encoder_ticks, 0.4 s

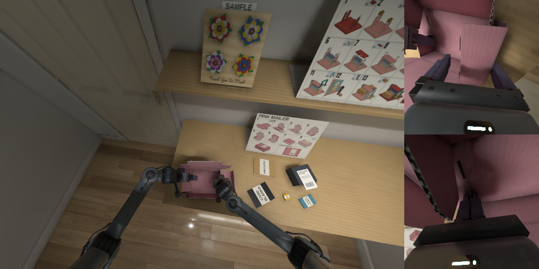R joints 0 23 -55 89 16 -56 47, 369 -113 20, 43 -1 -90, 4 100 0, 8. L joints 1 19 -24 93 -62 -50 86, 359 84 88, 9 -38 -92, 7 93 -37, 92. Torso joints 732. Base. Head 0 63. Camera 223 0 945, 45 0 -89, 0 -100 0
2049,2309,1420,3059,2231,1413,2579,8,2060,2264,1770,3110,1340,1477,3025,92,732,0,0,2048,2049,2766

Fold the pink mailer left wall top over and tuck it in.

2050,2307,1417,3053,2229,1414,2577,7,2022,2282,1833,3096,1338,1688,2942,92,732,0,0,2048,2048,2766
